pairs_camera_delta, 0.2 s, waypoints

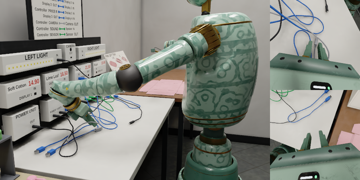R 115 -91 1651, -52 85 7, -24 -22 94, 28. L -183 139 1123, 48 65 59, 67 16 -72, 20. Base. Camera 425, 0 -98 -22

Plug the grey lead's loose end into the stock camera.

R: position x=+0 y=+0 z=+0 rotation rx=-0.1 ry=+0.6 rz=+0.2 | L: position x=+5 y=+5 z=+2 rotation rx=+0.0 ry=-0.1 rz=+0.0 | base forward=+0 left=+0 turn_left=+0.0
